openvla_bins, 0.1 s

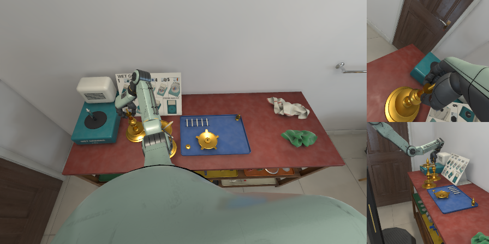R -311 -43 904, 1 55 83, -99 15 -9, 18, tips 19 37 148, 31 74 149, 8 73 150, -13 49 73. Base. Head -23 57. Camera 939, 0 -55 -84

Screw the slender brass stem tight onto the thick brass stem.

128 128 128 128 143 151 5 128 129 128 128 127 128 128 128 128 128 128 128 128 128 128 128 128
